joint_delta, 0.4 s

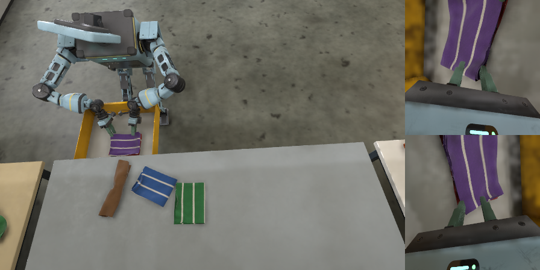R joints 110 34 -106 115 33 -61 6, 525 -78 688, 53 23 -81, 84 0 55, 35. L joints 120 29 -117 114 34 -56 16, 524 66 690, 53 -23 -81, -84 0 -55, 35. Torso joints 297. Base. Camera 1231 573 2000, -45 -3 -89, 3 100 -5

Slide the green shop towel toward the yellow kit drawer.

R557511531532628472463500 L572512513535625501463500 T501 B500500500
